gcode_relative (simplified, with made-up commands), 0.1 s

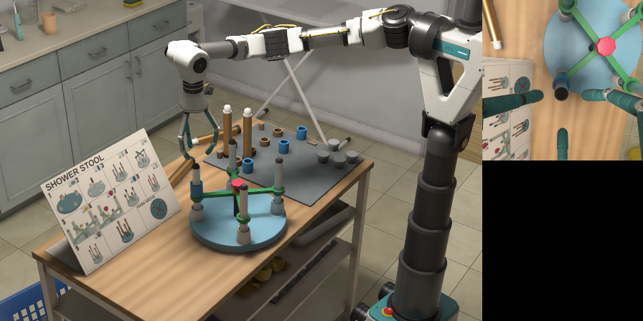R 613 -477 292, 1 1 -100, 27 96 1, 60, tips 0 -36 200, 31 18 200, -32 18 200. Base. Camera 1709 919 1383, -57 -62 -54, -74 68 0

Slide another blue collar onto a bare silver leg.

G91 G1 X-7.2 Y-7.2 Z14.7 A0.0 B-0.1 C1.5 S60.1
